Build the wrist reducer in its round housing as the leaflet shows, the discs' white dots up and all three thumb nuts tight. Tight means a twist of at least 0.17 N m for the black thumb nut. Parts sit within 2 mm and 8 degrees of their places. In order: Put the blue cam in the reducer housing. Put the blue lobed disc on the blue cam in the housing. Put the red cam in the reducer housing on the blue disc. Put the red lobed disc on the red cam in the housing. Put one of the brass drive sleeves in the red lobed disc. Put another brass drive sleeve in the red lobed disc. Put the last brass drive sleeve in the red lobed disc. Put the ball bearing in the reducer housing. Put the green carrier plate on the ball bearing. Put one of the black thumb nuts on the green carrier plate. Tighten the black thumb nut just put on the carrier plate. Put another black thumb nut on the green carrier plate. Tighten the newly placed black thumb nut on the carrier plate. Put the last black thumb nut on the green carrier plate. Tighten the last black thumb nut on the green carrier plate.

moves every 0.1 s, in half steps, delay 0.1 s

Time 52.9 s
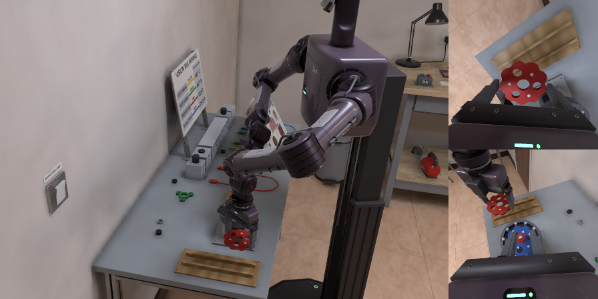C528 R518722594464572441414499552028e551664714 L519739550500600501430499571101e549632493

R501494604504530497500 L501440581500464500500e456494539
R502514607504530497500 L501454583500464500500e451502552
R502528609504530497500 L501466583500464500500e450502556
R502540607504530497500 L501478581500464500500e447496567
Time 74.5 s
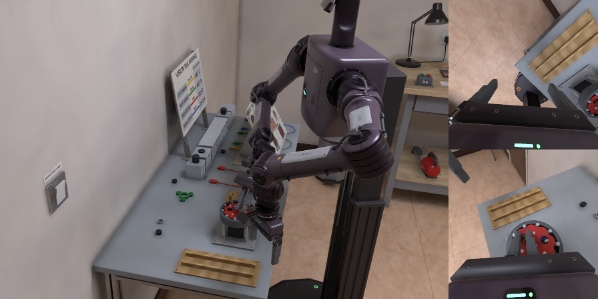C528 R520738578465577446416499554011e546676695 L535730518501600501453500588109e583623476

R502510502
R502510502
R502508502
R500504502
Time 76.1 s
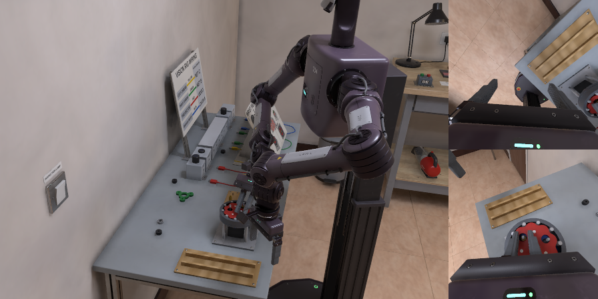C528 R520740578465577447416499554019e546677695 L535730518501600501453500588109e583623476

R500470502
R500460508500502500509
R499458525500510500500
R496462545500518500500
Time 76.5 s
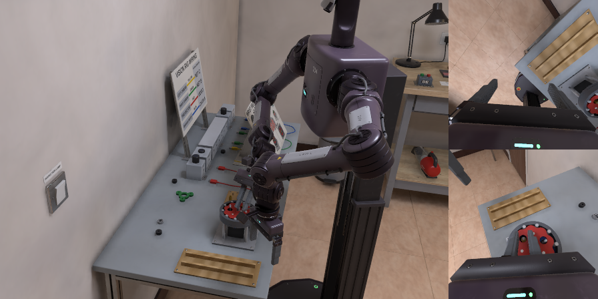C528 R520734578465577447416500555019e546676696 L535730517501600501453500588109e583623476

R497476568500526500500
R494492587500530500500
R495508601500532500500
R492518607500534500500
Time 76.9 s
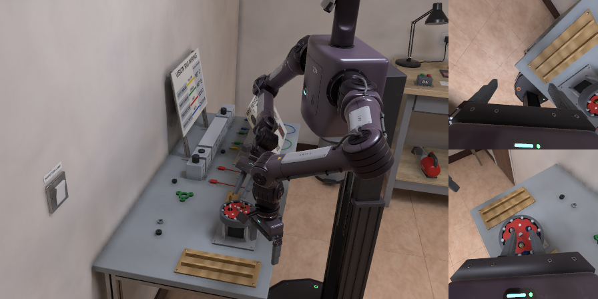C528 R519729595454577455430500571028e551668710 L535730518501600501453500588109e583623476

R492526609500534500500
R494534607500532500500
R493542601500530500500
R494550597500530500500
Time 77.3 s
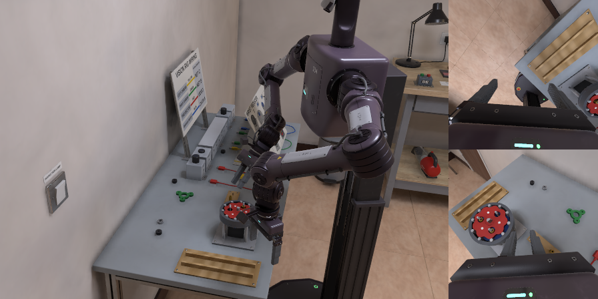C528 R517735615446577466447500585028e556662718 L535730518501600501453500588109e583623476

R494556589502528500500
R496558574502526500500
R499556549500518500500
R501548524500510500500
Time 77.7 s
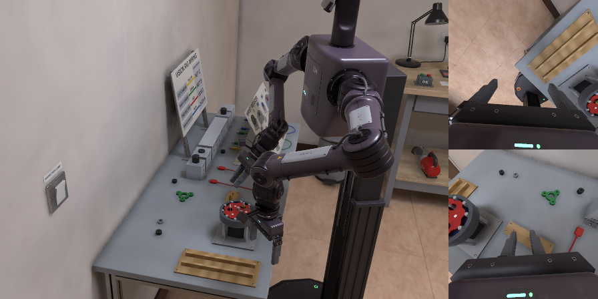C528 R515748636441578480468500595028e561660721 L535730518501600501453500588109e583623476

R502534510
R503520504
R502510502
hold
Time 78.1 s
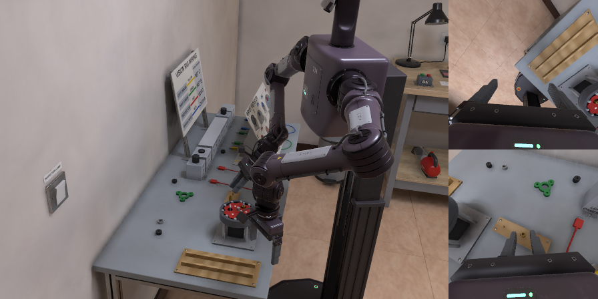C528 R515755638440578481471500596028e561663719 L535730518501600501453500588109e583623476

hold
hold
hold
R495502497
R489508496
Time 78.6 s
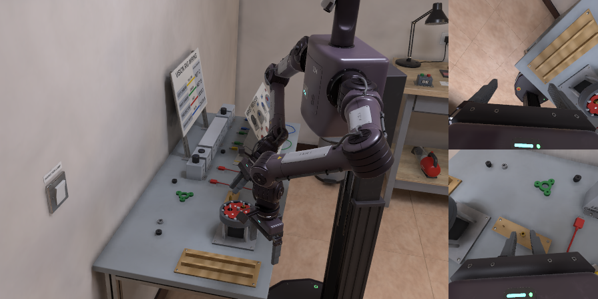C528 R515756638440578482471500596028e561663719 L535730518501600501453500588109e583623476

R487520496
R489530496
R493526495
R498516500
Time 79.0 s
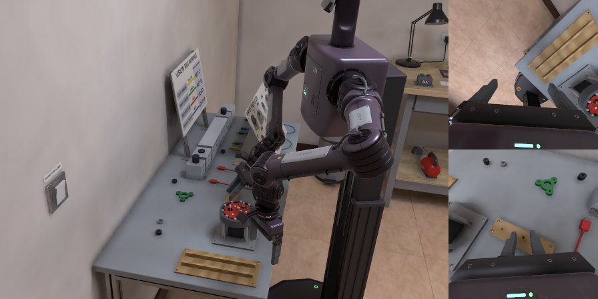C528 R512761637440578482471500596028e560665717 L535730518501600501453500588109e583623476

R502508502
R502502502500500502500
hold
R502498502500500500472
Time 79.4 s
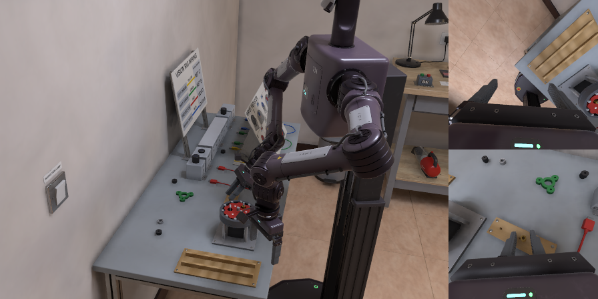C528 R512762637439577482471500596028e560667716 L535730518501600501453500588109e583623476

hold
hold
hold
hold
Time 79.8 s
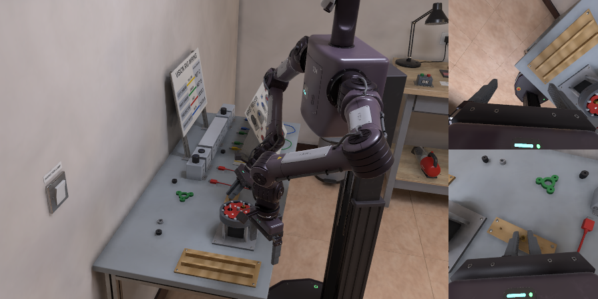C528 R512762637440578482471500596011e560667716 L535730518501600501453500588109e583623476

hold
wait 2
R502492500
R502482500
R502462500
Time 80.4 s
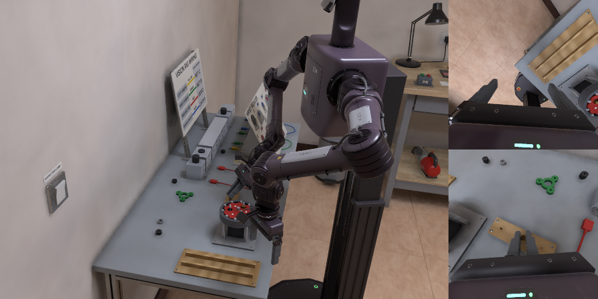C528 R512760637440578482471500596011e560666717 L535730518501600501453500588109e583623476

R501444494500496500500
R499430474500490500500
R501424451500482500500
R501426431500478500500
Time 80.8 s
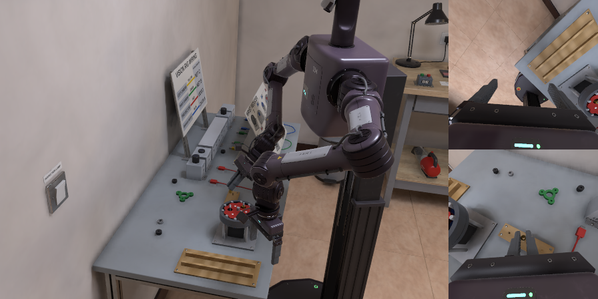C528 R512746631441578477464500593011e559661720 L535730518501600501453500588109e583623476

R499430417498474500500
R499440407498472500500
R500448400500472500500
R501456398500472500500
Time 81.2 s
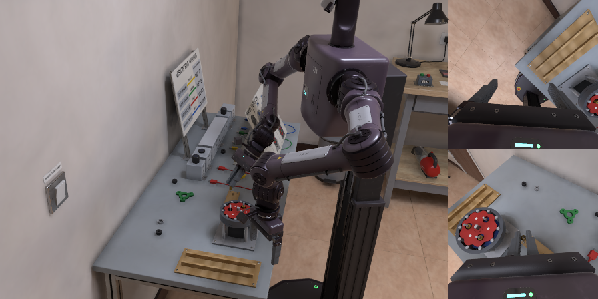C528 R511734613446577467448500585011e555662717 L535730518501600501453500588109e583623476

R502464400500472500500
R502478412500474500500
R502488426500478500500
R503502449498484498500
